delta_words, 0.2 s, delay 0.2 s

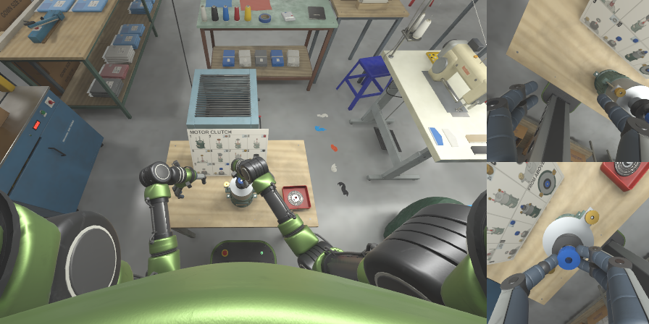R -9 835 334, 0 100 0, 68 0 -73, 24, tips 0 -21 145, 12 20 147, -12 20 146. L -219 799 282, 0 100 0, 86 0 51, 89, tips 0 54 145, 12 -53 146, -12 -53 146. Base. Head 0 63. Camera 1824, 0 89 45, 100 0 0

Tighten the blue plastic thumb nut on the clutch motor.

R up 2 near 1 ccw 45 open 9t500495500i500505500m500505500 L right 0 open 1t500500500i500500500m500500500 B500500500
